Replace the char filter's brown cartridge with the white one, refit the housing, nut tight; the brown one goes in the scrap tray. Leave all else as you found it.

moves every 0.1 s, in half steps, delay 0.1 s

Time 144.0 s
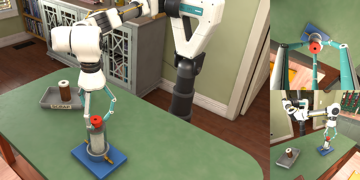C534 R469638403500600500587500451054t500467699i529516699m470517699e463584490

R503498500500358500500
R504498501500358500500
R504498501500358500500e500498500
R504498501500356500500
R504498501500356500500
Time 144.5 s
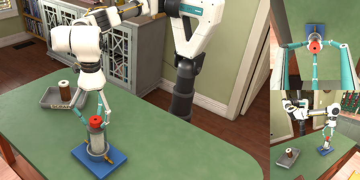C534 R469638403500600500586500550055t500467699i529517699m470517699e463582491

R506498500500356500500
R503496500500358500500
R503496500500358500500
R503496500500358500500
R503498500500358500500
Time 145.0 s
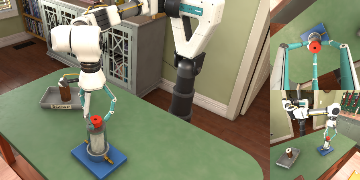C534 R469638403500600500500500600055t500467699i529517699m470517699e462580491

R504498501500358500500
R504498501500358500500
R504496501500358500500
R503496500500358500500
R502498501500358500500
